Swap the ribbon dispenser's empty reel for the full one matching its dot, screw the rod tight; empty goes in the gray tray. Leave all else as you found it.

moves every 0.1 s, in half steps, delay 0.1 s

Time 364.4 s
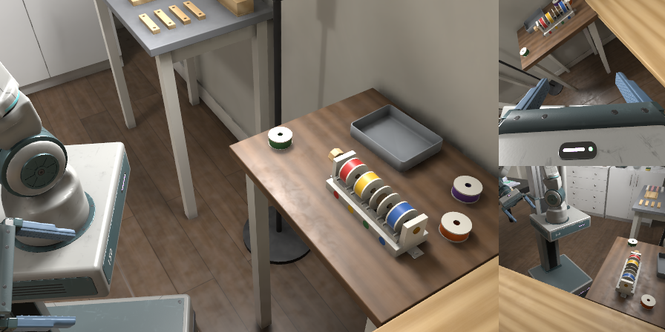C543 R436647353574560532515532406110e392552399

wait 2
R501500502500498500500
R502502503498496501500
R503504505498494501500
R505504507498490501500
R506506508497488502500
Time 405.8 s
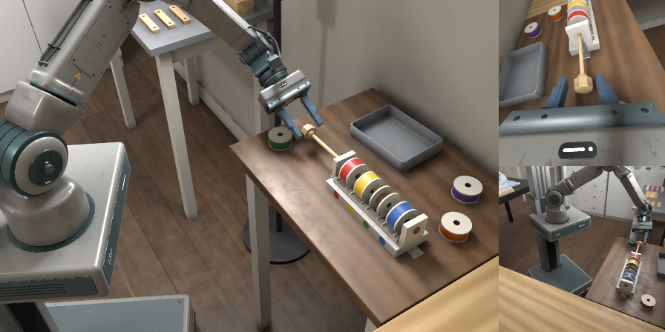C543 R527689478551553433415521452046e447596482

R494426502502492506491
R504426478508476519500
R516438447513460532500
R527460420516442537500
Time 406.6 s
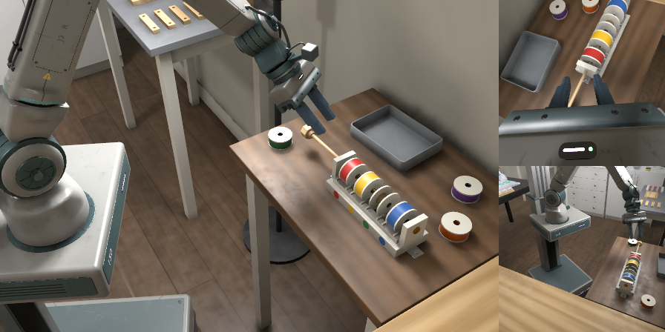C543 R536671454559579482463507407037e441564441

R525512424500442507500
R525518428498446504500
R532522417498440497500
R534528405499436491500e543518419
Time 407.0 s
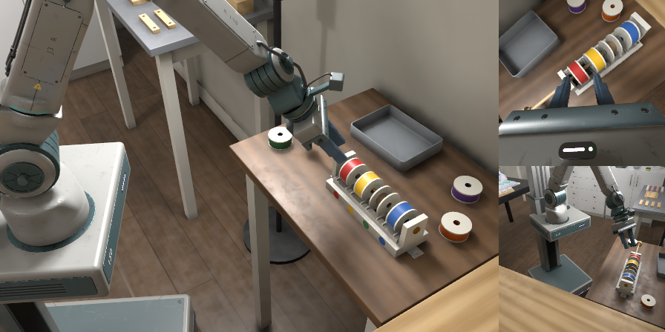C543 R541673440560580504499506400037e444563428

R529532409500436486500e549526431
R529528419501444480500
R521518443501460480500
R512512465501476484500
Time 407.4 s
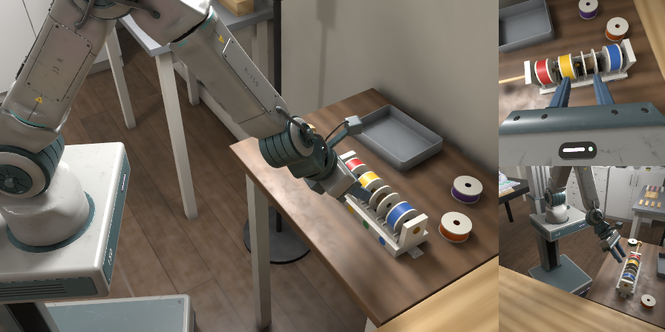C543 R547679421562573530542502409037e454568414

R506504484501488492500
hold
hold
hold
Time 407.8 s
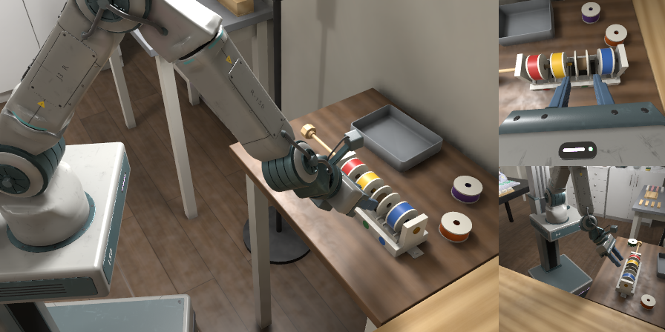C543 R549680418563569536549500413037e458571410

R508504504
R516508508
R524516513
R528520515
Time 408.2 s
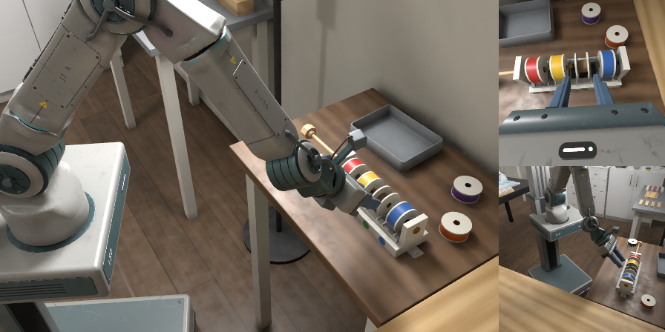C543 R551681419563569536549500413037e459572411

R528522515
R524522513
R519518509
R512516506
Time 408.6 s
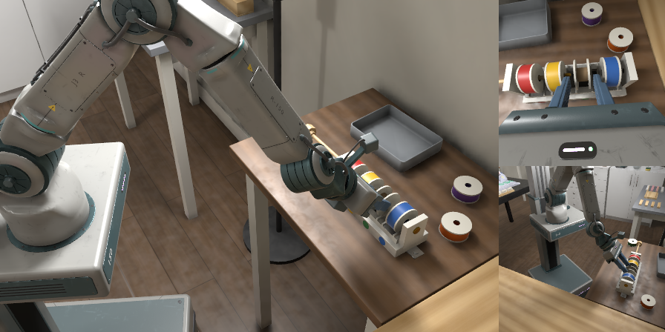C543 R556686422563569536549500413037e465576412

R507508503
hold
hold
R500500500500500500495
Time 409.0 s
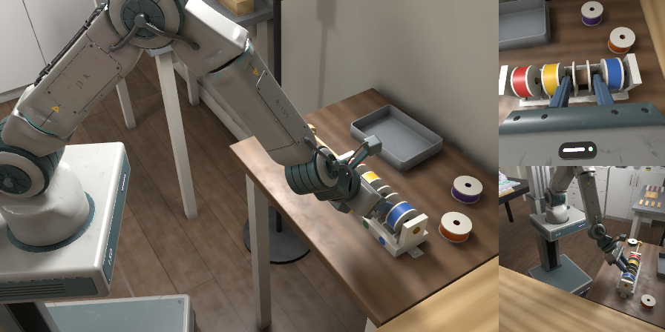C543 R558688423563569536549500413037e467578412

hold
R500500500500500500495
hold
R500498500500500500495
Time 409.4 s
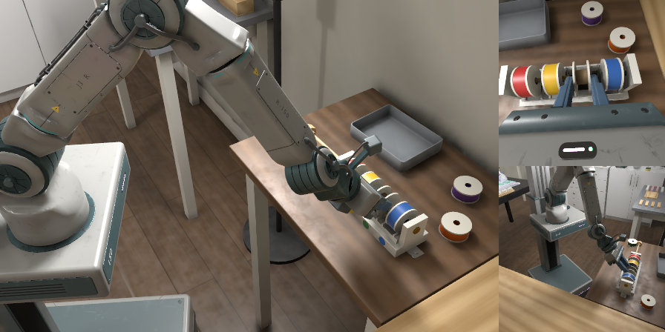C543 R558688423563569536549500413027e467578412

hold
R500500500
hold
R500500500500500500495
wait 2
R500488500
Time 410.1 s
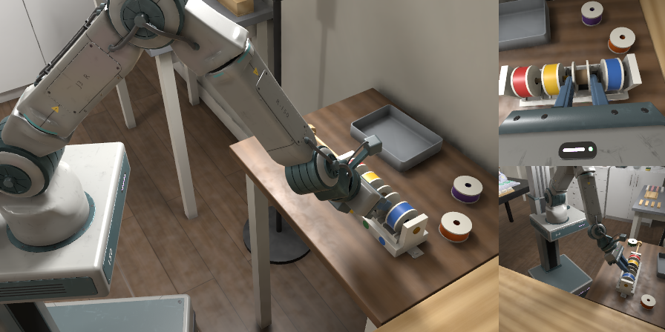C543 R558688423563569536549500413026e467578412

R499472498
R497452500
R498436501
R502426506
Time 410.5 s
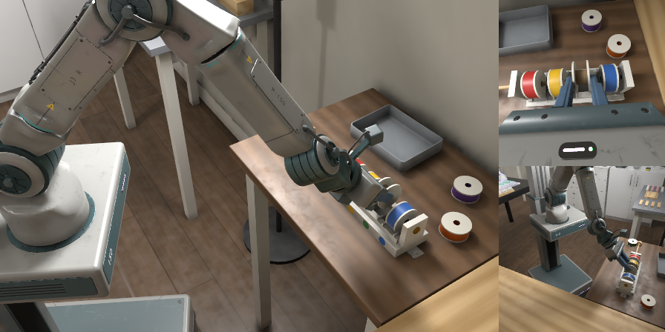C543 R557680423563569536549500413025e463575412

R508428514
R520450542498502501500
R532474573498504504500
R538496593498504504500
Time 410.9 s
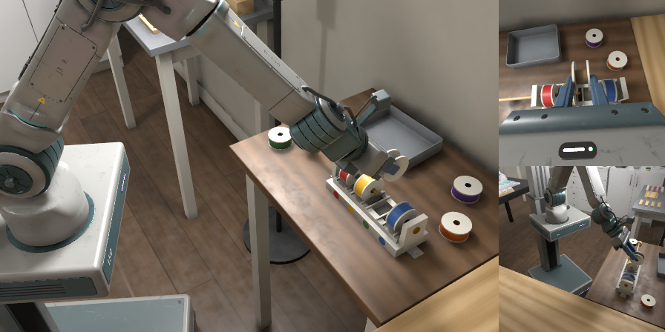C543 R561667432562571534548500412025e457570417

R540508599498506501500
R540516599498506501500
R539524597498506504500
R539530594
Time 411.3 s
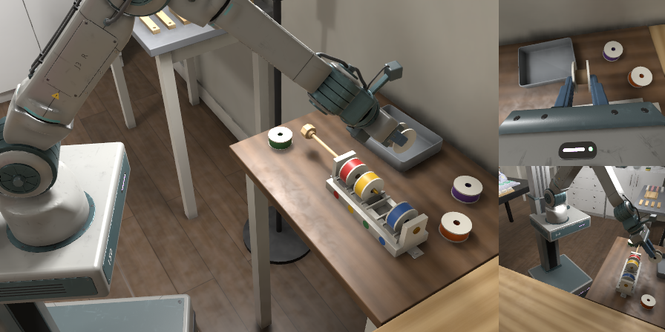C543 R568670451562572531545500411025e461574426

R539532594498504501500
R535532585498506501500
R528530575498504501500
R520522552
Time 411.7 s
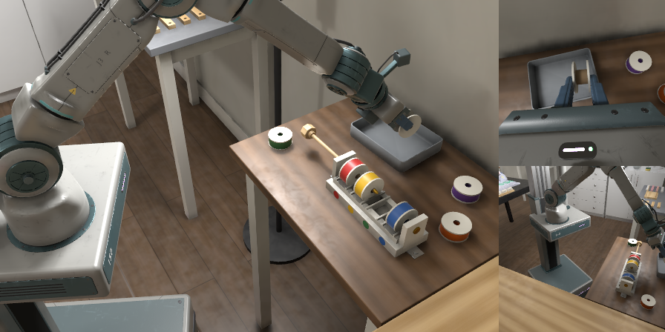C543 R576677470561574528542500409025e466584443

R513512530500502500500
R506504513
hold
R500498500
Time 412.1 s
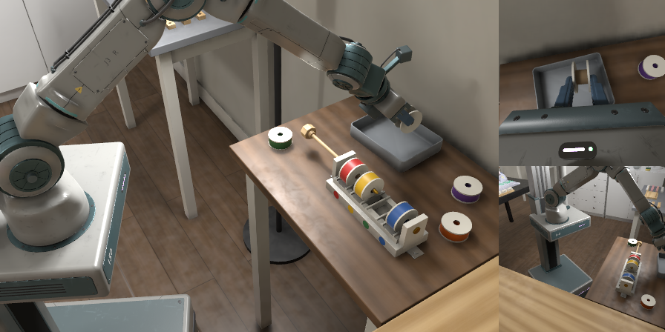C543 R579680476561574528541500409025e468590451

hold
R500502500
R500514500
R500530500
R500550500
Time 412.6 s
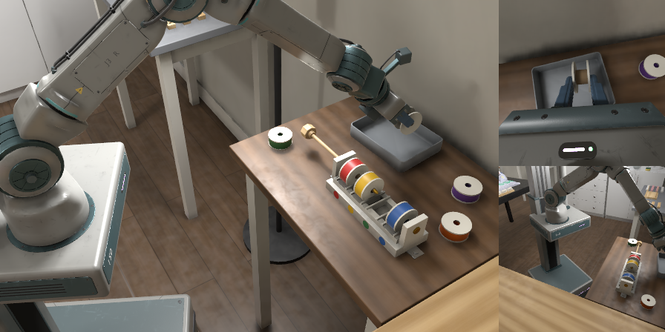C543 R579681476561574528541500409025e468590451

R500560497
R500550500
R500532500
R500514500
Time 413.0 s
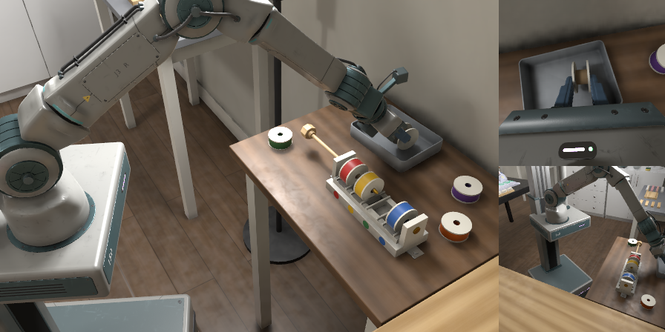C543 R579692476561574527541500409025e474595447

hold
R499500498
hold
R500500500501500502519
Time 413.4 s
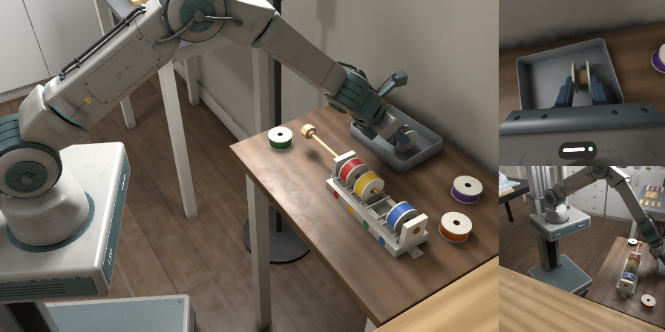C543 R579693476561574527541500409025e475596445

hold
hold
hold
hold
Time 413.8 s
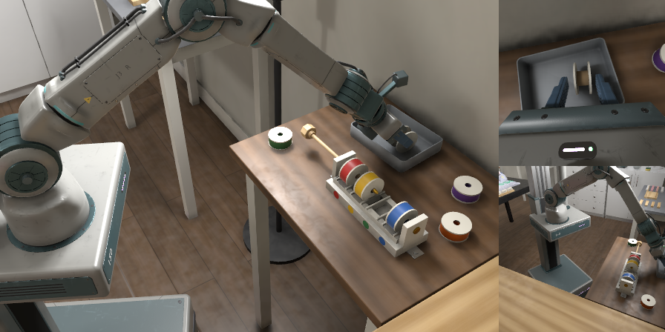C543 R579693476561574528541501409044e475596446

hold
R497488500
R496470498
R493444497
R490426497500500500529
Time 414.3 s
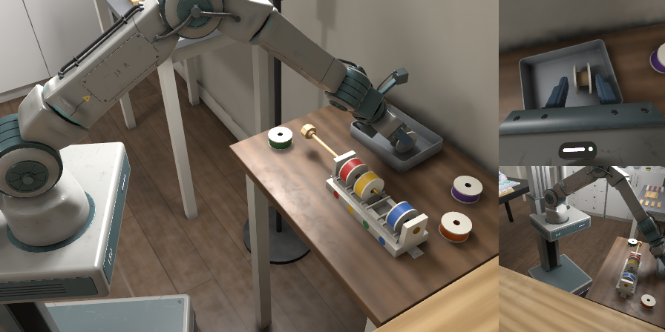C543 R578691476561574528541500409044e473594447

R478416496498504501500
R462418498497508500500
R432444504496514498500
R406474505497520495500
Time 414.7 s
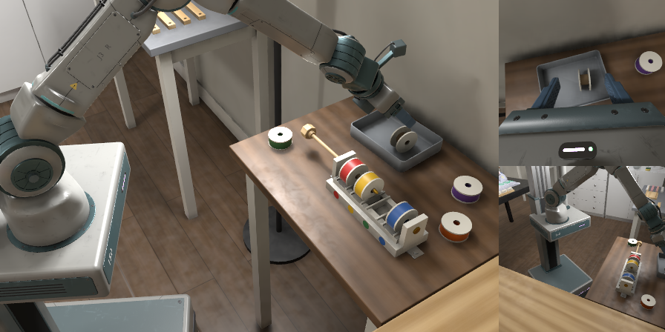C543 R574674475562574526539500408073e462584452

R395494508499522491500
R391504508500520490500e454442445
R390508507500516490500e470452436
R390508514499512488500e471464455
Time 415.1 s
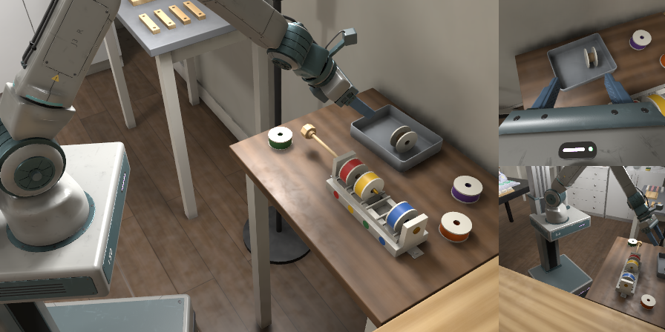C543 R549671477570570514523497403073e447569444

R391510515500508490500e467472477
R390514514501504492500e464478494
R390518514501498494500
R391522515502496496500
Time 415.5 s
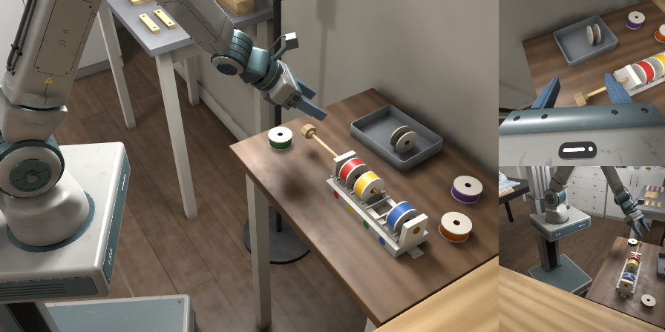C543 R525673479575565511518496402073e440563441

R395526515505494497500
R403532515506492498500
R430550512506492498500
R461566510504494499500
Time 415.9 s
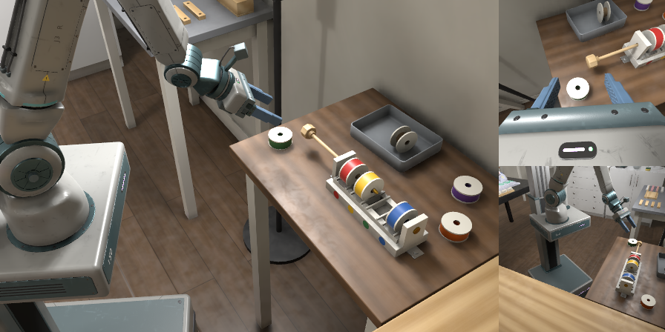C543 R506678482576562516522498402073e437562442

R487560506
R500540503
R502518499
hold
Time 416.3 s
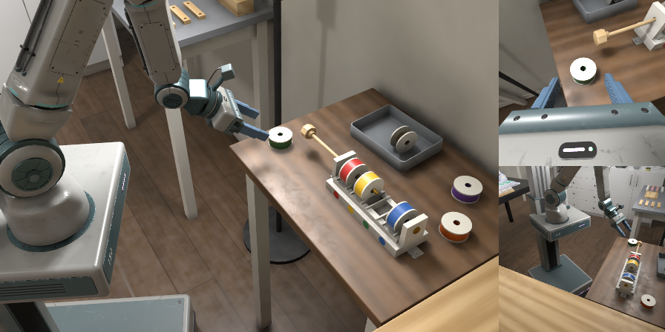C543 R501690484576562519525500403073e446569448

hold
hold
R507508500
R516516501
